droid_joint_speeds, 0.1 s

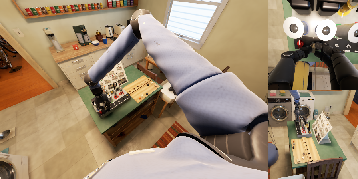R joints 101 1 -129 104 -50 2 -104, 640 125 960, -1 0 -100, 40 -92 0, 5, tips 0 -14 176, 15 13 178, -15 14 178. Torso joints 900. Base. Head -17 49. Camera 149 -10 1715, 62 -20 -76, -29 -96 1

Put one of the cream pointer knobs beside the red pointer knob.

[-0.02, -0.03, -0.03, -0.02, 0.01, -0.05, -0.03, 1.00, 0.000, 0.000, 0.000, 0.000, 0.000, 0.000, 0.000, 0.000, 0.000, 0.000, 0.000, 0.000, 0.00, 0.00, 0.00]
